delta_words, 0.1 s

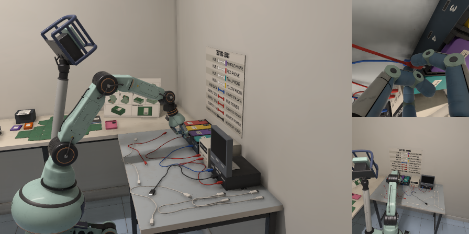R 31 647 1677, 36 93 4, 93 -37 10, 18, tips 0 27 100, 12 3 134, -12 3 134. Base. Camera 710, -1 30 95, 100 2 0

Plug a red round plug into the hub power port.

R right 3 near 41 ccw 3 tipleft 3 close 15t500501500i490498495m511498494 B500500500
